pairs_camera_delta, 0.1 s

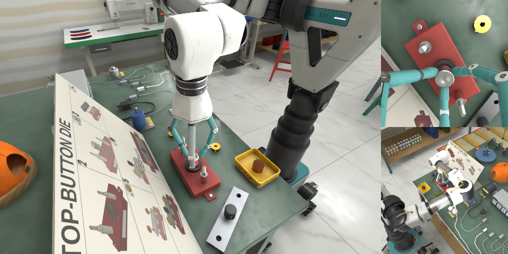R 5 80 502, 2 76 65, 84 34 -42, 24, tips 0 -18 198, 16 10 198, -16 9 199. Base. Camera 444, -2 -76 -65

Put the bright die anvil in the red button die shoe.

position x=+1 y=+2 z=+2 grip=-15 thumb thumb_x=+0 thumb_y=+10 thumb_z=-3 index index_x=-15 index_y=-7 index_z=-6 middle middle_x=+15 middle_y=-9 middle_z=-6 | base forward=+0 left=+0 turn_left=+0.0
